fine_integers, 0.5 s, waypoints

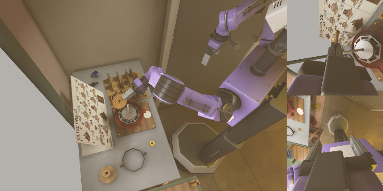R 259 40 432, 0 0 -100, 0 -100 0, 94. L 477 440 248, 23 89 -39, -12 -37 -92, 7. Base. Camera 69 732 1085, 35 -38 -86, -71 -70 2
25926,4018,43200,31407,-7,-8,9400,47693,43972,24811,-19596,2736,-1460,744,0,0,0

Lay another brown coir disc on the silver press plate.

25939,4001,43186,31415,-13,-4,9400,44154,41268,23198,-16713,1773,-1536,31,0,-1,-2
